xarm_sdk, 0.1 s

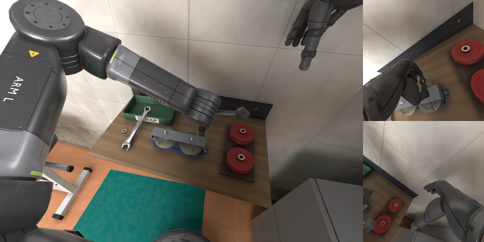R 472 -160 1264, 0 0 -100, 100 0 0, 96, tips 15 -12 123, 21 106 124, 4 106 125, -13 107 122, -28 104 102. L 452 24 977, -1 1 -100, -99 -14 1, 5, tips 17 -32 107, 18 -60 107, 7 -45 63, -10 -43 56, -22 -42 51. Base. Head 14 46. Camera 81 -3 1415, 66 18 -73, 24 -97 -2
right.set_servo_cartesian([472.4, -159.9, 1263.9, 179.9, -0.1, 90.0])
right.set_gripper_position(850)
right.move_thumb(14.9, -12.0, 123.1)
right.move_index(21.1, 105.7, 124.2)
right.move_middle(3.9, 106.3, 125.3)
right.move_ring(-12.5, 106.7, 121.6)
right.move_little(-28.2, 104.4, 102.2)
left.set_servo_cartesian([452.4, 23.6, 976.8, 179.7, 0.6, -82.1])
left.set_gripper_position(41)
left.move_thumb(17.1, -32.5, 106.6)
left.move_index(18.2, -59.7, 106.9)
left.move_middle(6.7, -44.6, 63.0)
left.move_ring(-10.0, -43.3, 55.7)
left.move_little(-22.0, -42.0, 50.6)
base.move(0.0, 0.0, 0.0)
head.move(14.0, 45.9)

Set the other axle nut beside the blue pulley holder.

right.set_servo_cartesian([472.4, -160.0, 1263.8, 179.9, 0.0, 90.0])
left.set_servo_cartesian([461.6, 16.7, 976.5, 179.8, 0.1, -107.6])
left.set_gripper_position(0)
left.move_thumb(17.3, -37.1, 104.7)
left.move_index(19.1, -53.3, 103.6)
left.move_middle(6.7, -44.6, 62.9)
left.move_ring(-10.1, -43.5, 55.6)
left.move_little(-21.6, -42.0, 50.5)
base.move(-0.1, 0.0, 0.0)
